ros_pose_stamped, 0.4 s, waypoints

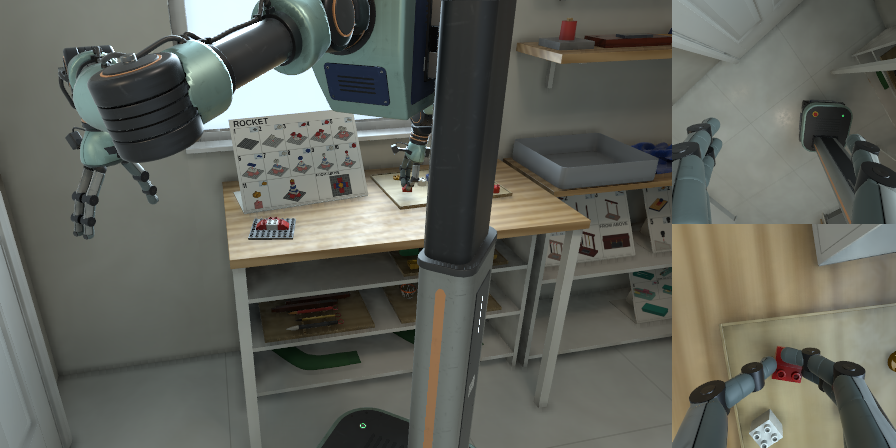R 236 -622 53, 18 6 -98, 64 -77 7, 14, tips 0 -16 143, 12 5 141, -12 25 147. L 367 395 336, 0 0 -100, 0 -100 0, 126, tips 0 75 145, 12 -74 147, -12 -74 147. Base. Camera -362 973 717, 43 -79 -43, -88 -47 -1
right_pose: {position: {x: 0.2356, y: -0.6219, z: 0.0531}, orientation: {x: 0.935, y: 0.341, z: 0.094, w: 0.003}}
right_gripper: {position: 0.0141}
right_thumb: {thumb_x: 0.0000, thumb_y: -0.0161, thumb_z: 0.1432}
right_index: {index_x: 0.0115, index_y: 0.0052, index_z: 0.1411}
right_middle: {middle_x: -0.0115, middle_y: 0.0250, middle_z: 0.1470}
left_pose: {position: {x: 0.3672, y: 0.3947, z: 0.3362}, orientation: {x: -1.000, y: 0.000, z: 0.001, w: 0.000}}
left_gripper: {position: 0.1261}
left_thumb: {thumb_x: 0.0000, thumb_y: 0.0751, thumb_z: 0.1454}
left_index: {index_x: 0.0115, index_y: -0.0741, index_z: 0.1465}
left_middle: {middle_x: -0.0115, middle_y: -0.0741, middle_z: 0.1465}
base: {forward: 0.0000, left: 0.0000, turn_left: 0.000}

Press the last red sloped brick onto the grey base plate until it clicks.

right_pose: {position: {x: 0.2756, y: -0.5506, z: 0.0637}, orientation: {x: 0.880, y: 0.461, z: 0.101, w: 0.058}}
right_gripper: {position: 0.0002}
right_thumb: {thumb_x: 0.0000, thumb_y: -0.0063, thumb_z: 0.1396}
right_index: {index_x: 0.0115, index_y: 0.0072, index_z: 0.1423}
right_middle: {middle_x: -0.0115, middle_y: 0.0069, middle_z: 0.1412}
left_pose: {position: {x: 0.3675, y: 0.3950, z: 0.3359}, orientation: {x: -1.000, y: 0.000, z: 0.001, w: 0.000}}
base: {forward: 0.0000, left: -0.0001, turn_left: 0.000}
